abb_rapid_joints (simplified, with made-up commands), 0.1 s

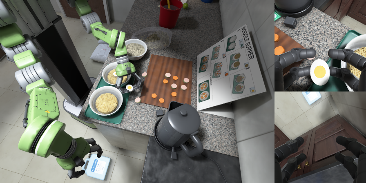R joints 28 0 73 42 132 135 29, 534 -424 914, 16 -5 -99, 28 96 0, 59, tips 18 -38 147, 18 37 147, -18 37 147, -18 -37 147. L joints -27 -29 74 66 35 -85 100, 527 -73 886, 48 -43 -76, -66 -75 0, 19, tips 18 20 129, 18 -15 129, -18 -22 131, -18 22 130. Torso joints 657. Base. Camera 714 -385 1488, -23 46 -86, 89 45 1
T_ROB_R: MoveAbsJ [27.5,0.5,73.2,42.3,131.8,134.9,28.9], v10, fine, tool0;
T_ROB_R: g_MoveTo 59.0;
T_ROB_R: Set_thumb [18.4,-37.8,146.8];
T_ROB_R: Set_index [18.4,37.2,146.8];
T_ROB_R: Set_middle [-18.4,37.2,146.8];
T_ROB_R: Set_ring [-18.4,-37.2,146.8];
T_ROB_L: MoveAbsJ [-26.7,-28.7,74.0,65.7,34.8,-85.3,100.0], v10, fine, tool0;
T_ROB_L: g_MoveTo 18.7;
T_ROB_L: Set_thumb [18.5,19.8,128.9];
T_ROB_L: Set_index [18.4,-15.0,128.6];
T_ROB_L: Set_middle [-18.4,-22.1,130.6];
T_ROB_L: Set_ring [-18.4,21.8,130.3];
Set_torso [657.4];
Set_base [0.0,0.0,0.0];

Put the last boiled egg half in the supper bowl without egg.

T_ROB_R: MoveAbsJ [27.5,0.5,73.1,42.3,131.8,134.8,29.0], v10, fine, tool0;
T_ROB_R: g_MoveTo 59.7;
T_ROB_R: Set_thumb [18.4,-37.6,146.8];
T_ROB_R: Set_index [18.4,37.5,146.8];
T_ROB_R: Set_middle [-18.4,37.5,146.8];
T_ROB_R: Set_ring [-18.4,-37.6,146.8];
T_ROB_L: MoveAbsJ [-35.5,-30.5,75.1,66.4,22.2,-84.0,116.9], v400, fine, tool0;
T_ROB_L: g_MoveTo 18.8;
T_ROB_L: Set_thumb [18.5,20.2,129.2];
T_ROB_L: Set_index [18.4,-14.9,128.5];
T_ROB_L: Set_middle [-18.4,-16.5,127.9];
T_ROB_L: Set_ring [-18.4,16.0,128.4];
Set_base [0.1,0.0,0.0];
